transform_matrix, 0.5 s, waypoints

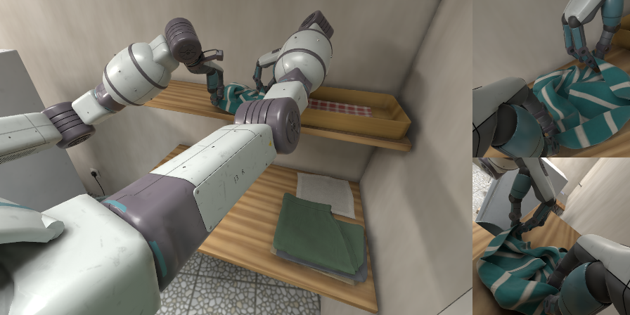R 935 -215 1233, 10 13 -99, 1 99 13, 0, tips 21 52 151, 29 69 154, 6 67 152. L 810 -67 1210, 10 -8 -99, -99 -8 -10, 0, tips 21 -52 152, 30 -68 155, 5 -65 153. Base. Camera 93 -393 1504, 78 26 -57, 34 -94 2
right matrix: -0.995 0.012 0.098 0.935 0.025 0.991 0.133 -0.215 -0.096 0.135 -0.986 1.233; gripper: 0.000; thumb: 0.021 0.052 0.151; index: 0.029 0.069 0.154; middle: 0.006 0.067 0.152
left matrix: 0.073 -0.992 0.102 0.810 -0.994 -0.081 -0.078 -0.067 0.085 -0.096 -0.992 1.210; gripper: 0.000; thumb: 0.021 -0.052 0.152; index: 0.030 -0.068 0.155; middle: 0.005 -0.065 0.153
base: 0.000 0.000 0.000

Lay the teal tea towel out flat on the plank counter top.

right matrix: -0.987 0.113 0.116 0.924 0.128 0.983 0.131 -0.216 -0.099 0.144 -0.985 1.264; thumb: 0.024 0.064 0.147; index: 0.029 0.058 0.150; middle: 0.006 0.065 0.152
left matrix: 0.054 -0.988 0.145 0.807 -0.994 -0.067 -0.083 -0.065 0.092 -0.140 -0.986 1.241; thumb: 0.024 -0.066 0.147; index: 0.029 -0.055 0.150; middle: 0.006 -0.062 0.152
